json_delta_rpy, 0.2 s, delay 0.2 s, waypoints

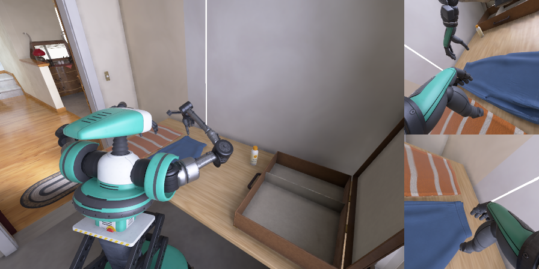R 617 -129 178, 4 -8 -100, 94 34 1, 78, tips 15 0 125, 21 93 125, 4 93 125, -13 93 122, -28 95 107. L 500 96 180, 0 -13 -99, -42 90 -12, 77, tips 15 -1 125, 21 -93 126, 4 -93 126, -13 -94 122, -28 -95 107. Base. Camera -436 -517 785, 83 23 -50, 26 -97 -1

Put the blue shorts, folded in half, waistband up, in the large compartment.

{"right": {"position": {"x": -41.2, "y": -8.1, "z": -25.3}, "rotation": {"roll": 4.4, "pitch": 2.3, "yaw": -9.8}, "thumb": {"thumb_x": 0.1, "thumb_y": 0.9, "thumb_z": 0.0}, "index": {"index_x": -0.1, "index_y": -0.6, "index_z": 0.0}, "middle": {"middle_x": 0.1, "middle_y": -0.7, "middle_z": 0.0}, "ring": {"ring_x": 0.0, "ring_y": 0.2, "ring_z": 0.0}, "little": {"little_x": 0.1, "little_y": -0.8, "little_z": 0.3}}, "left": {"position": {"x": 37.4, "y": -22.9, "z": -25.8}, "rotation": {"roll": 2.4, "pitch": 2.1, "yaw": 13.6}, "grip": 0.60, "thumb": {"thumb_x": 1.1, "thumb_y": -17.4, "thumb_z": 0.1}, "index": {"index_x": 0.0, "index_y": 6.4, "index_z": 0.0}, "middle": {"middle_x": 0.0, "middle_y": 4.9, "middle_z": -1.0}, "ring": {"ring_x": 0.1, "ring_y": 0.4, "ring_z": 0.0}, "little": {"little_x": 0.0, "little_y": -0.2, "little_z": 0.0}}, "base": {"forward": -0.2, "left": -0.4, "turn_left": 0.0}}
